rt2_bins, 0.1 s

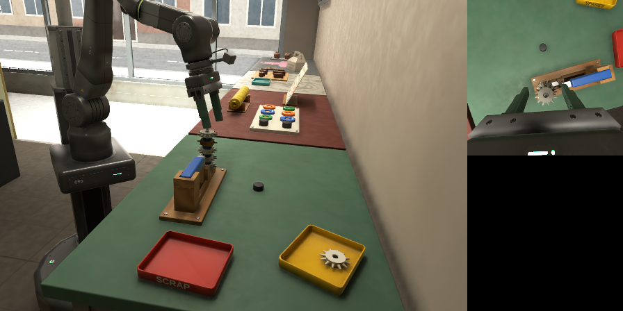R 567 230 1023, 23 15 -96, 60 -80 2, 67. Base. Camera 1307 -181 1277, -77 50 -38, 53 85 4

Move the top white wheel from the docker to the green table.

0 125 126 122 129 128 125 100 128 128 128
